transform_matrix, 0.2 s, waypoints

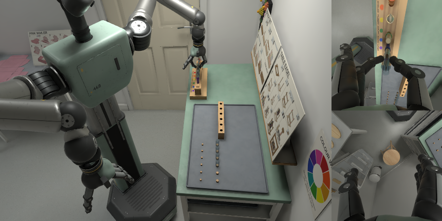R 488 -273 424, 0 0 -100, 0 100 0, 126, tips 0 -75 145, 23 74 147, 0 74 147, -23 74 147. L 71 627 204, -4 -2 -100, 79 61 -4, 11, tips 0 15 144, 23 -83 144, 0 -14 145, -23 -87 142. Base. Camera 932 -333 1114, -57 43 -70, 69 71 -12
right matrix: -1.000 0.000 -0.002 0.488 0.000 1.000 0.000 -0.273 0.002 0.000 -1.000 0.424; gripper: 0.126; thumb: 0.000 -0.075 0.145; index: 0.023 0.074 0.147; middle: 0.000 0.074 0.147; ring: -0.023 0.074 0.147
left matrix: -0.611 0.790 -0.037 0.071 0.791 0.611 -0.022 0.627 0.006 -0.043 -0.999 0.204; gripper: 0.011; thumb: 0.000 0.015 0.144; index: 0.023 -0.083 0.144; middle: 0.000 -0.014 0.145; ring: -0.023 -0.087 0.142
base: 0.000 0.000 0.000

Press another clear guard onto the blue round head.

right matrix: -1.000 0.000 -0.001 0.488 0.000 1.000 0.000 -0.274 0.001 0.000 -1.000 0.424
left matrix: -0.612 0.789 -0.046 0.071 0.791 0.611 -0.041 0.627 -0.004 -0.061 -0.998 0.190; gripper: 0.000; thumb: 0.000 -0.007 0.133; index: 0.023 -0.089 0.141; middle: 0.000 0.020 0.126
